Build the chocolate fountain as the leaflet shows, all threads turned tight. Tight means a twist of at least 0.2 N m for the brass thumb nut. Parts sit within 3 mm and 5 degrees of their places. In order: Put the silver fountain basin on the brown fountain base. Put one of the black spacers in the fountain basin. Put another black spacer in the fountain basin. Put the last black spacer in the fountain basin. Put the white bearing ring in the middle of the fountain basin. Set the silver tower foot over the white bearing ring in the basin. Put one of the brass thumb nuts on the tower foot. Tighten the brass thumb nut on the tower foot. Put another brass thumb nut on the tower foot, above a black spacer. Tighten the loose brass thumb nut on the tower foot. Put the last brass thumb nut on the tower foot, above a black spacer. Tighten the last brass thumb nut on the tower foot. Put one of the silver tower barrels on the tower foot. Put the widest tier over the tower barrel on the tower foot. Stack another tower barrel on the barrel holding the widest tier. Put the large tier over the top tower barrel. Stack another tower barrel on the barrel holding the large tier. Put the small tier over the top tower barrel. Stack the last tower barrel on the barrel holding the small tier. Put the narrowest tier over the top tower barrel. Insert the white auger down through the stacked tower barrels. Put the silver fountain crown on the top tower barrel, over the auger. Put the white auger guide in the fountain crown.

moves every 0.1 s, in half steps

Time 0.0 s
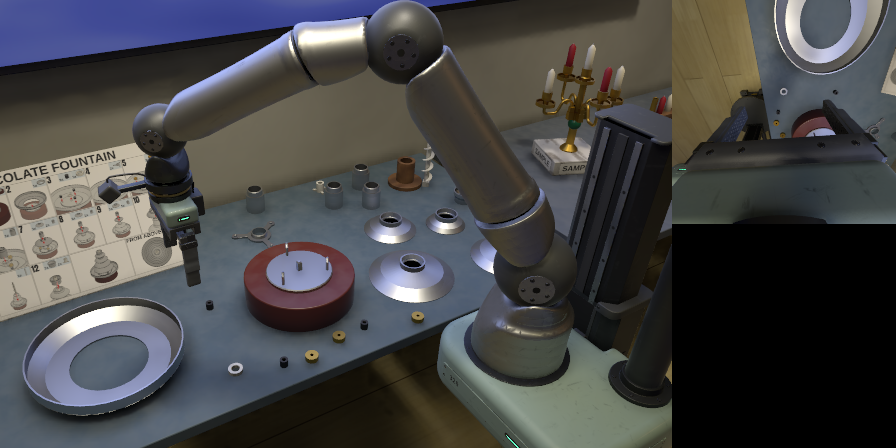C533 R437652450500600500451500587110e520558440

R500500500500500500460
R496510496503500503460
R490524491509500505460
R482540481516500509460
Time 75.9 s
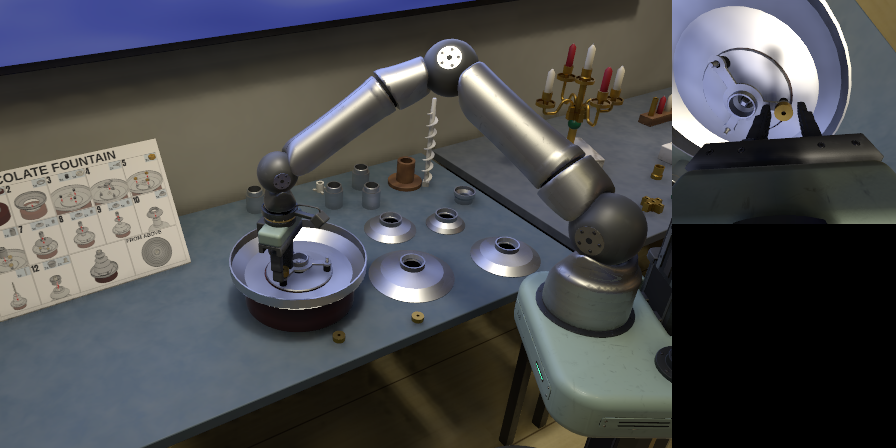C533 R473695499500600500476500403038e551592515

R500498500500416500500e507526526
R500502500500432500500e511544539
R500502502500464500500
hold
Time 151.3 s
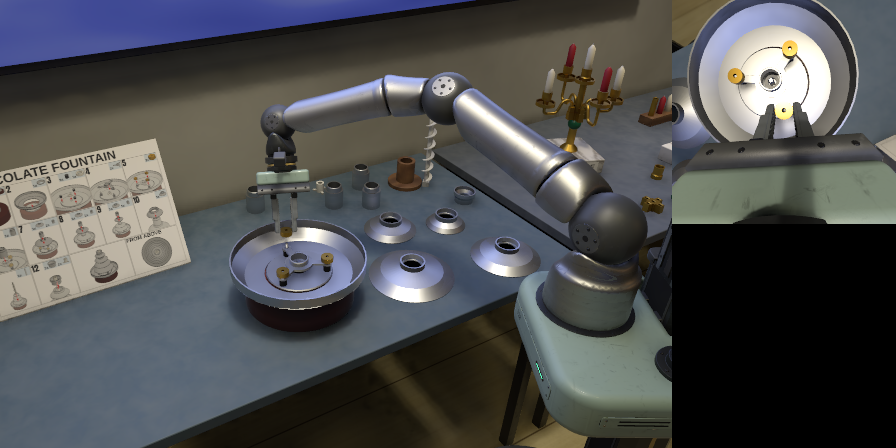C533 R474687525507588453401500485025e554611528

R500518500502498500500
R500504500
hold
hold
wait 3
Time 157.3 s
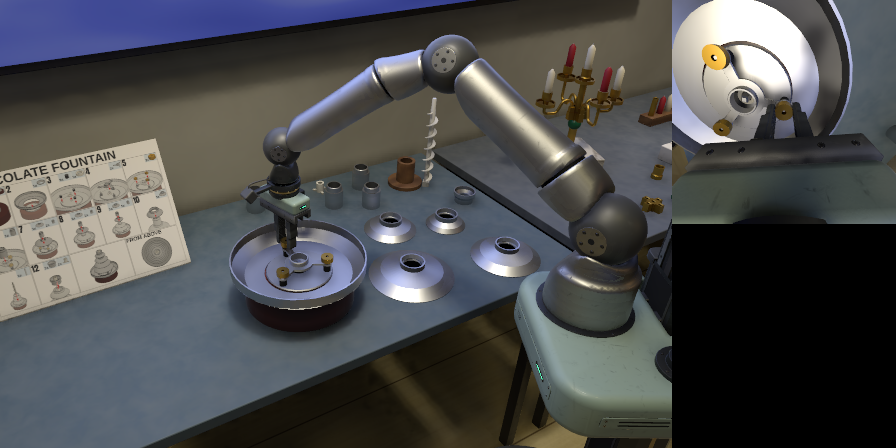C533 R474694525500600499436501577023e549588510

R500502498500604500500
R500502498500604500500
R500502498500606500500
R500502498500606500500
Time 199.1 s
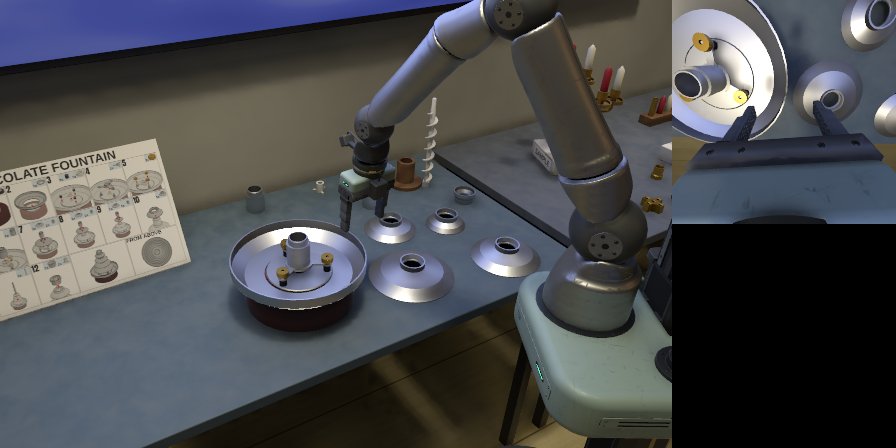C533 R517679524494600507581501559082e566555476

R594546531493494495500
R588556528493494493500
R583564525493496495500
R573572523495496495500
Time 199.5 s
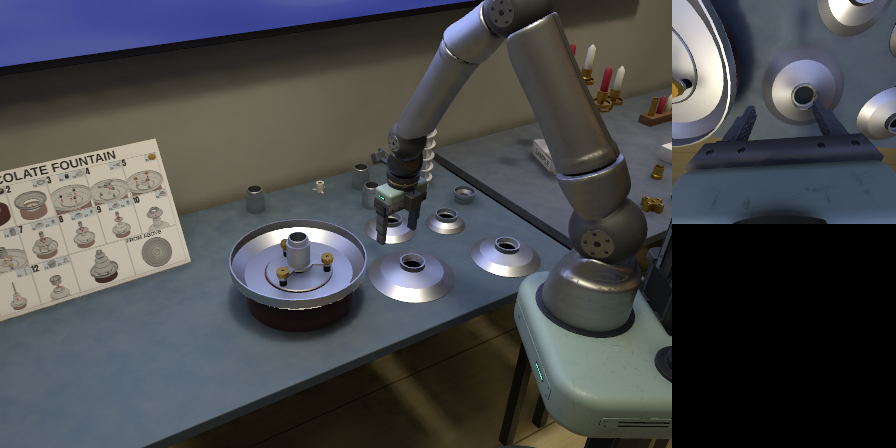C533 R536692530498600502578501562082e568557487

R561572520497496495500
R544562513496498497500
R527544507498498500500
R513524505
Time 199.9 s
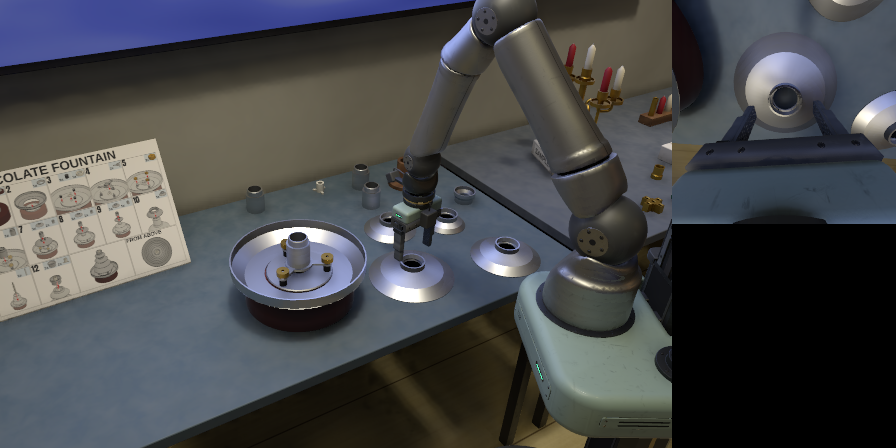C533 R545705532499600500577500564082e566564498

hold
hold
hold
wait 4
R500518500498500498500
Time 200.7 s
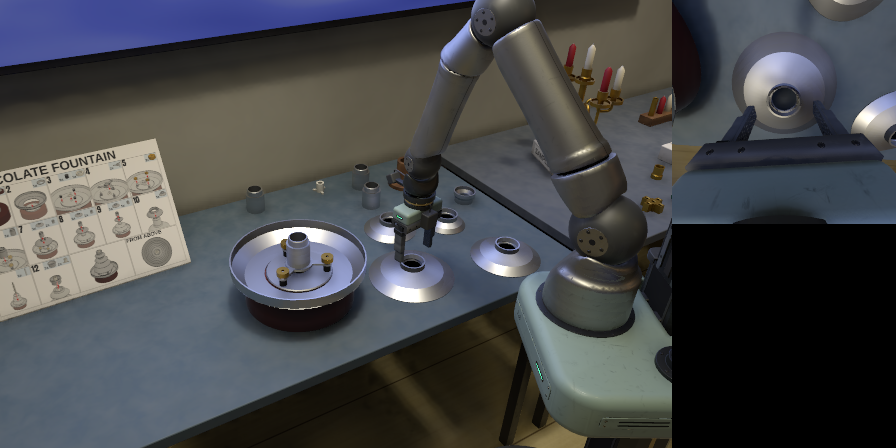C533 R545705532499600500577500564082e566565499

R500536498
R500538500
R500530500
R500518500
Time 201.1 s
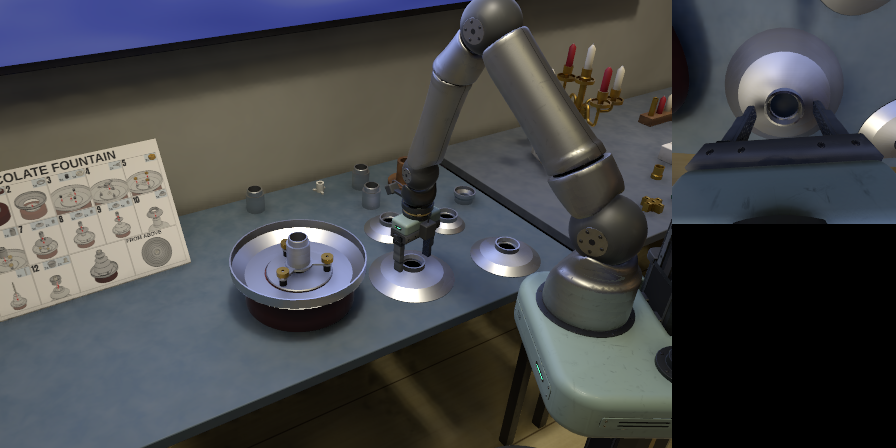C533 R545712532501600499577500564082e563570504

hold
hold
hold
hold
R500500500500500500462
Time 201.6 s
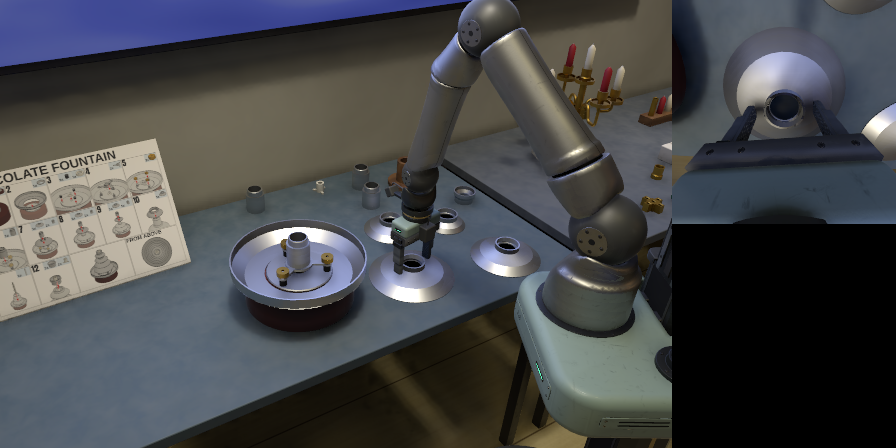C533 R545713532500600500577500564082e562570504

hold
hold
hold
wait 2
R500480500
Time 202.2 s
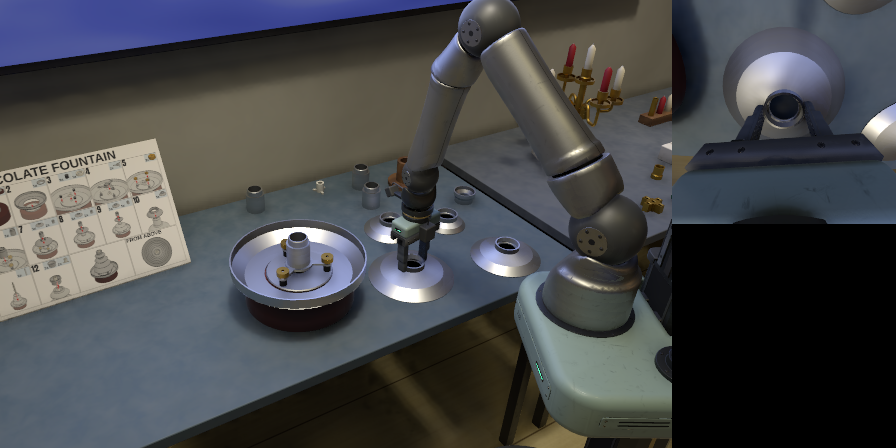C533 R545713532500600499577500564056e562570504

R500456500
R500428500
R500408502
R500398500
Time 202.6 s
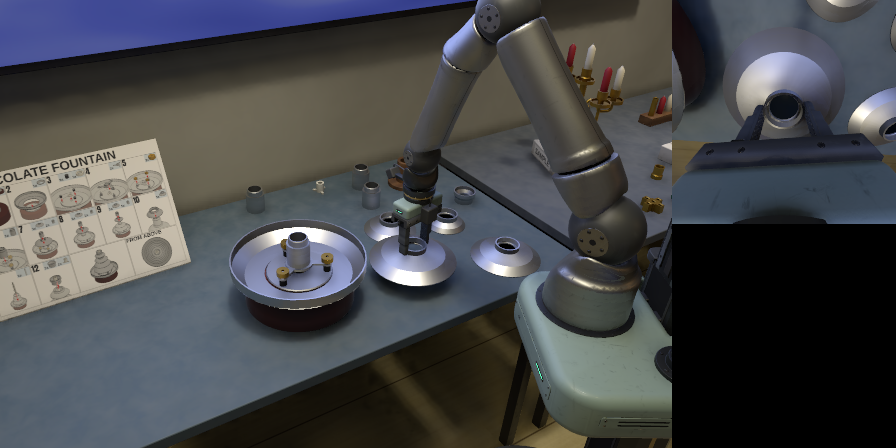C533 R545701532500600500577500564056e569561495

R496396497
R473404491
R450416486
R427436479
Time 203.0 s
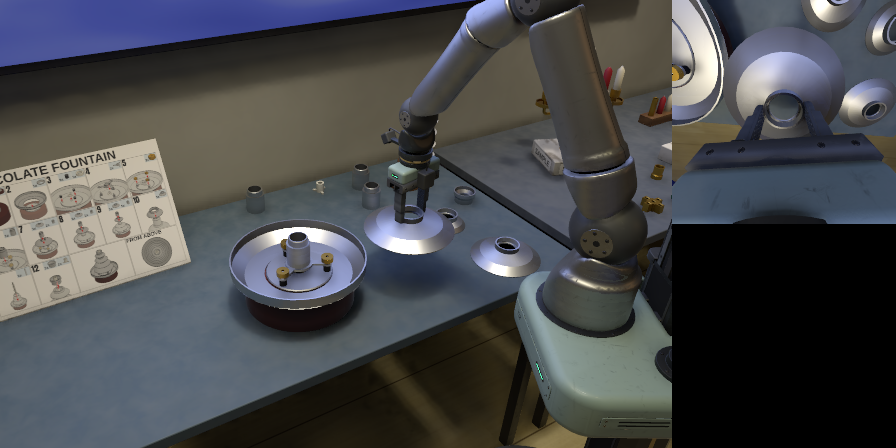C533 R539677530501600499577500564056e576552482

R412450472
R404460471
R404464471
R402472468
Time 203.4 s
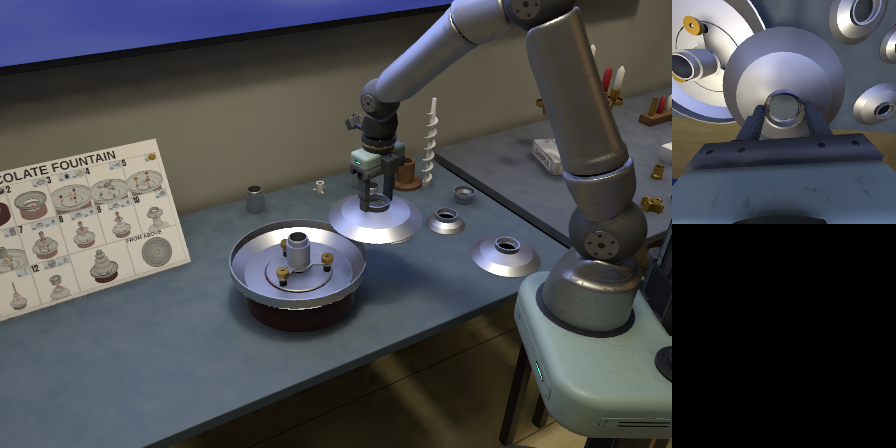C533 R519668524501600499577500564056e572553477

R398480468
R396490467
R398496468
R402502470
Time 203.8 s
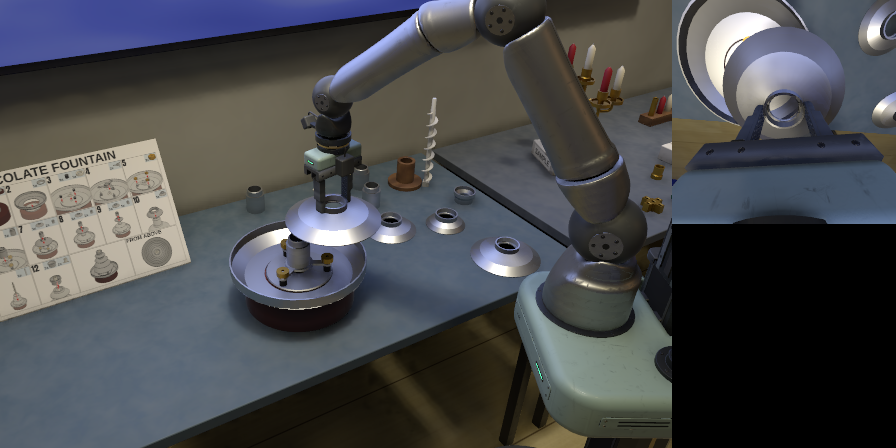C533 R499665518501600499577500564056e561558476

R408510471
R433522478
R462526488
R485516495
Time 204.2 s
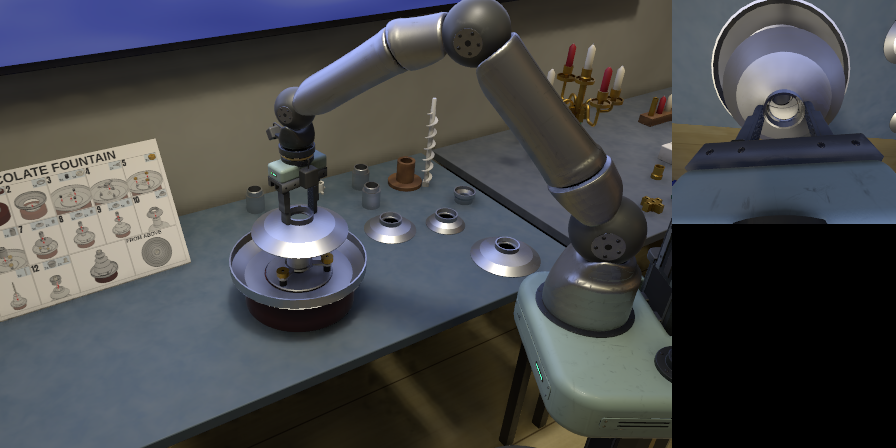C533 R481669512501600499577500564056e550565476

hold
hold
hold
hold
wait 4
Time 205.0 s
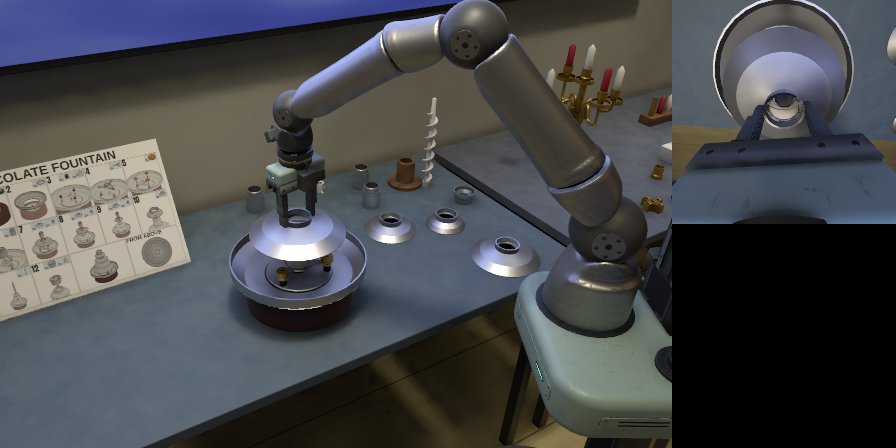C533 R481670512500600499577500564056e550566476

R500506500
R500514500
R500520500
R502522500
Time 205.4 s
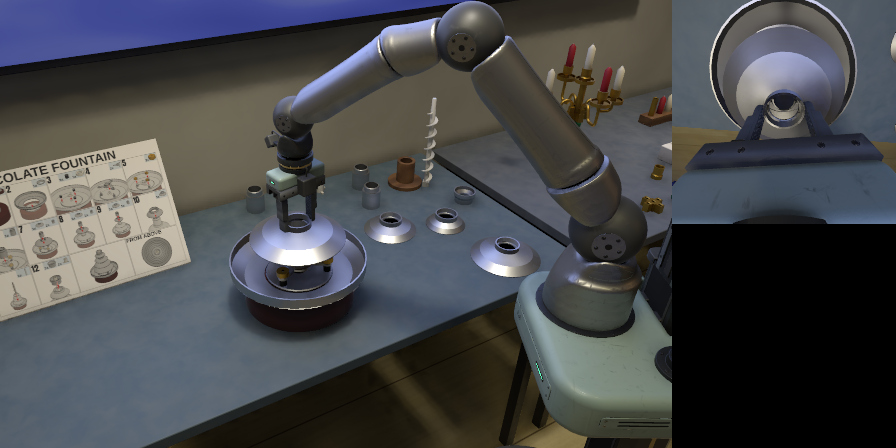C533 R481673512500600499577500564056e549567476

R500526500
R500526500
R500526500
R500524500
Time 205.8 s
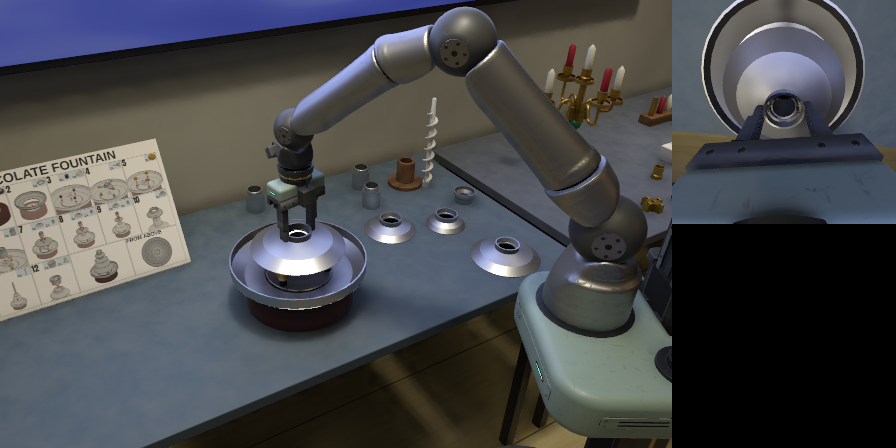C533 R481679512500600499577500564056e547569477

R502522500
R502516500
R500506500
hold
hold
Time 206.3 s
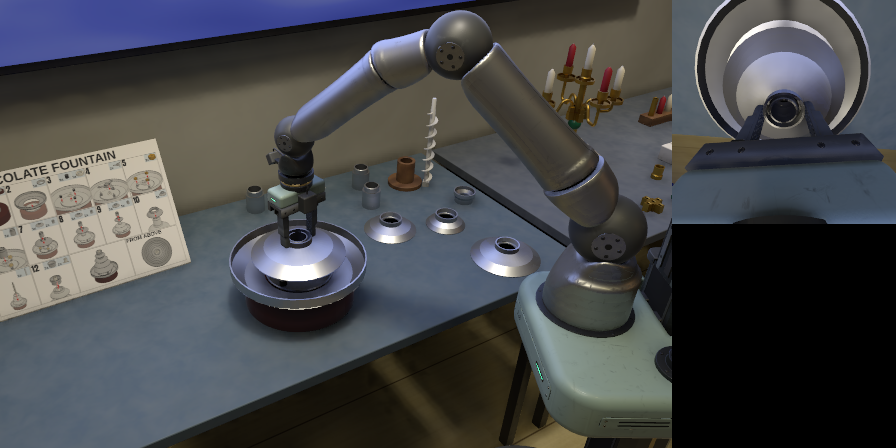C533 R481682512500600499577500564056e545570478

R500502500500500500518
hold
hold
hold
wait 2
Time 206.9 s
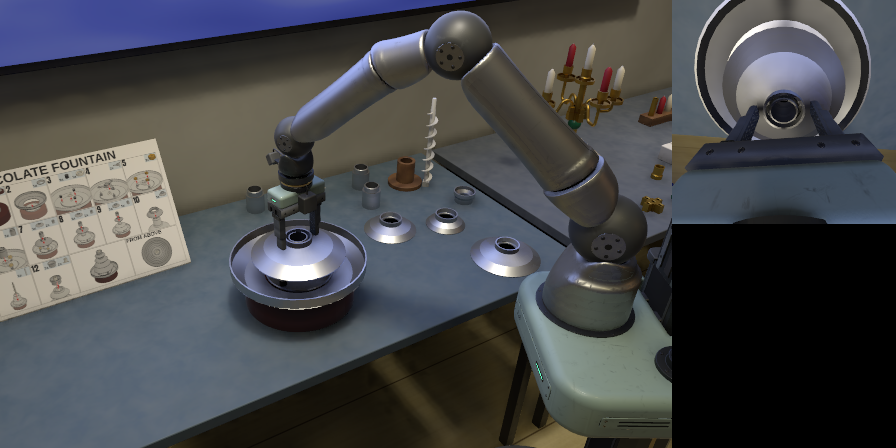C533 R481683512500600499577500564074e545570478

hold
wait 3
R500480500
R497460504502500500500
R491452525505500505500
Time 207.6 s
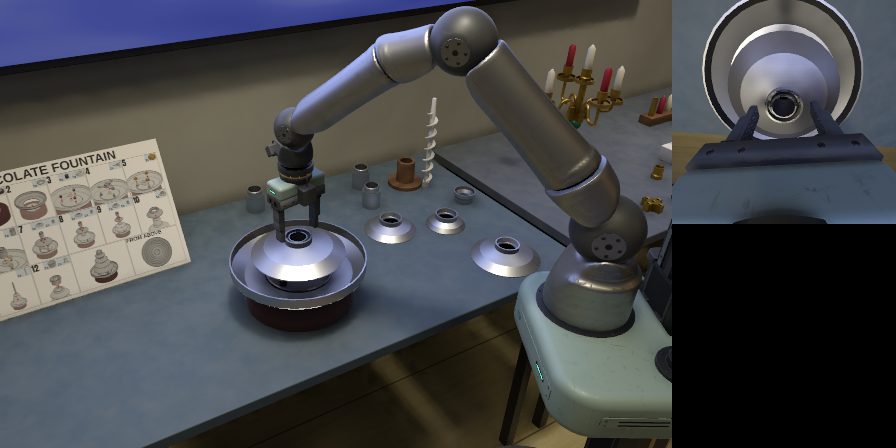C533 R480677513500600501577500564074e547569477

R482460551511498508500
R472484578516498513500
R464510591519496516500
R462524600521496518500
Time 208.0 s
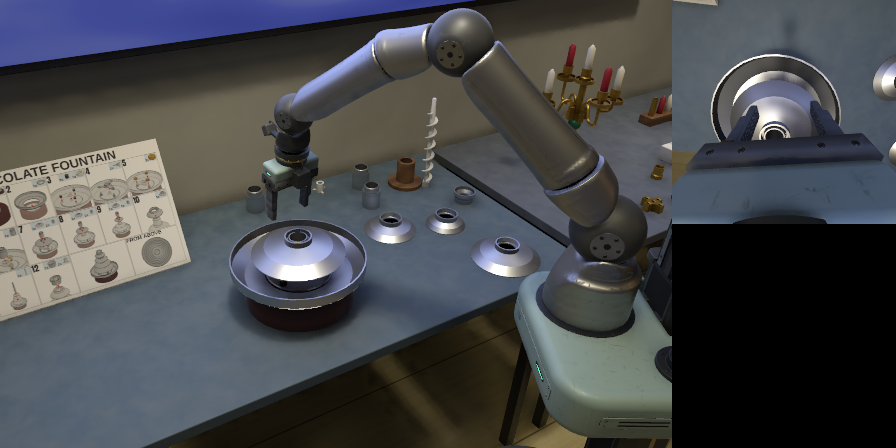C533 R474675531489599513575500566074e546570480

R464526601521496518500
R464528599521496518500
R462528598520496520500
R462528598520496520500
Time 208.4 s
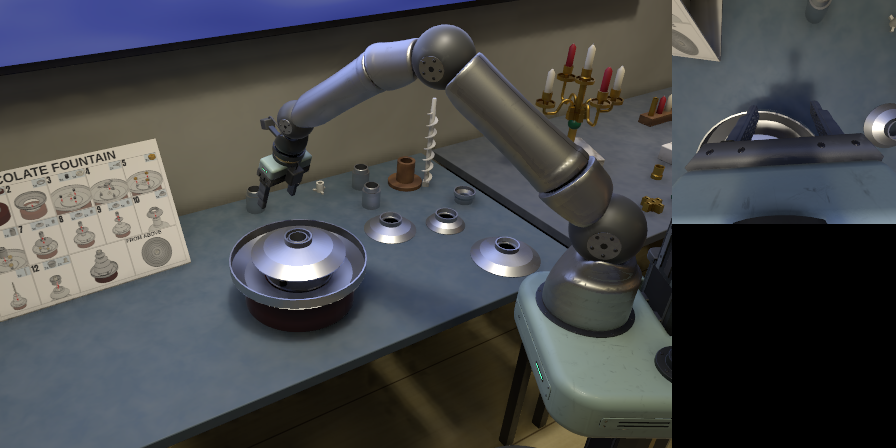C533 R466681553475593527573500568074e542578489

R462528597520496520500
R460528596520496520500
R462528598520496520500
R464528597520498520500
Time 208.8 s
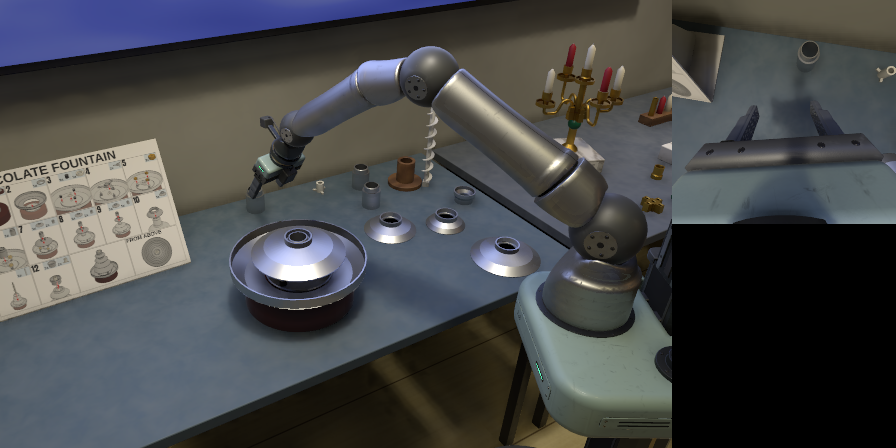C533 R457687574461584539571500570074e539590499

R462526597520498520500
R462526597520496520500
R464528597520496520500
R466528591518496520500
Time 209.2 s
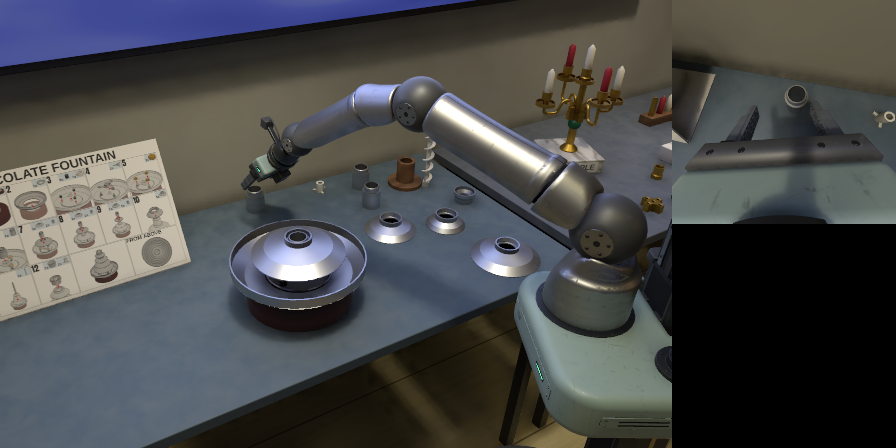C533 R449693596449571549570500572074e538607511

R468530581517496518500
R477532563513498515500
R487530536508498510500
R493516515
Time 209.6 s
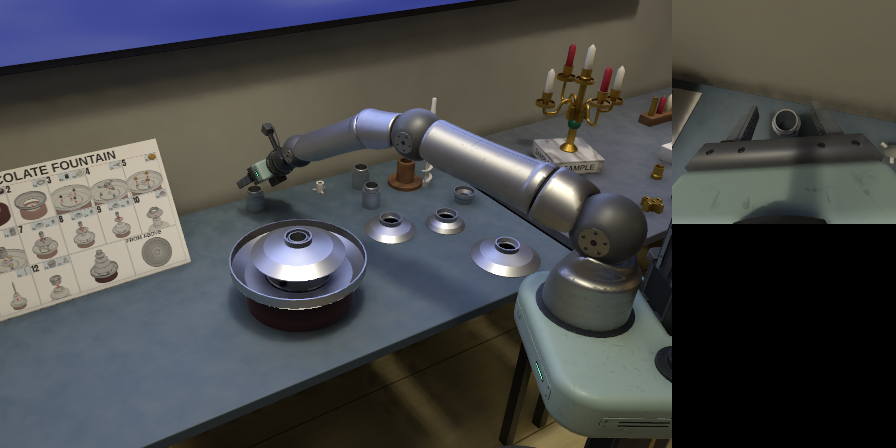C533 R445699607443562554568500573074e539625519

hold
R498500500
R500502500
hold
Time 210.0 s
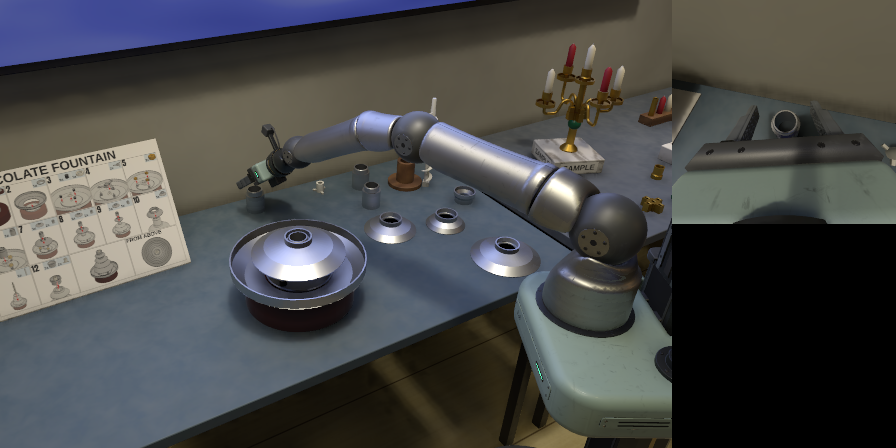C533 R445699607442562554568500573074e539627519

hold
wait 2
R500518500
R500536500
R500546500
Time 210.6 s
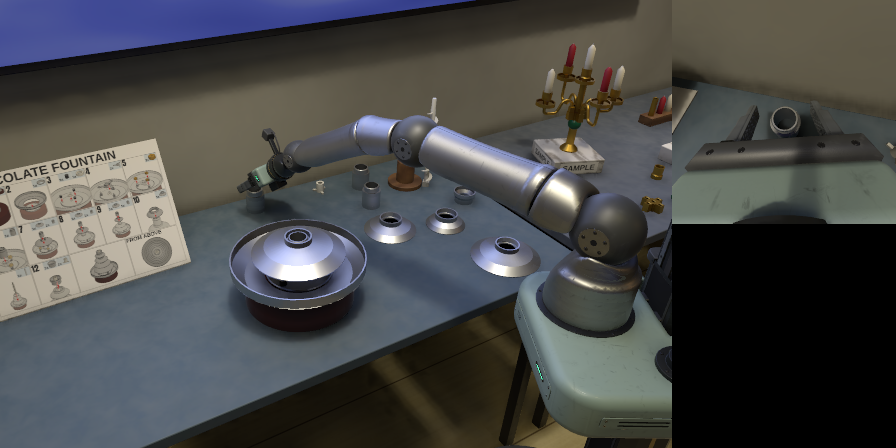C533 R445702607442562554568500573074e539630519

R500546500
R500542500
R500532500
R500516500
